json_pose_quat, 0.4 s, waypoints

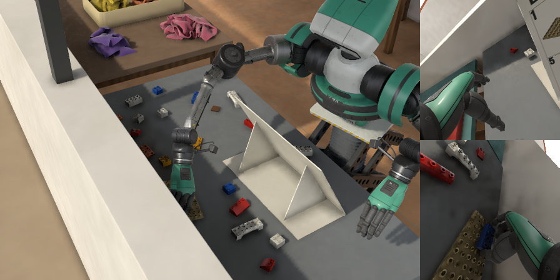R 747 -133 26, 27 -15 -95, 47 88 0, 35, tips 14 14 124, 16 85 125, 6 43 69, -9 40 61, -21 40 55. L 472 364 147, 0 1 -100, -100 0 0, 96, tips 15 12 123, 21 -106 124, 4 -106 125, -13 -107 122, -28 -104 102. Base. Camera 1455 725 1189, -54 -56 -63, -72 70 0
{"right": {"position": [0.747, -0.133, 0.026], "rotation": [0.152, 0.240, 0.958, -0.041], "gripper": 0.035, "thumb": [0.014, 0.014, 0.124], "index": [0.016, 0.085, 0.125], "middle": [0.006, 0.043, 0.069], "ring": [-0.009, 0.040, 0.061], "little": [-0.021, 0.040, 0.055]}, "left": {"position": [0.472, 0.364, 0.147], "rotation": [0.003, -0.707, 0.707, 0.002], "gripper": 0.096, "thumb": [0.015, 0.012, 0.123], "index": [0.021, -0.106, 0.124], "middle": [0.004, -0.106, 0.125], "ring": [-0.013, -0.107, 0.122], "little": [-0.028, -0.104, 0.102]}, "base": [0.000, 0.000, 0.000]}

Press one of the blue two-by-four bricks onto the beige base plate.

{"right": {"position": [0.746, -0.133, 0.043], "rotation": [0.152, 0.240, 0.958, -0.042], "gripper": 0.020, "thumb": [0.020, 0.057, 0.110], "index": [0.021, 0.033, 0.107], "middle": [0.006, 0.043, 0.064], "ring": [-0.010, 0.041, 0.057], "little": [-0.021, 0.041, 0.052]}, "left": {"position": [0.473, 0.364, 0.147]}}
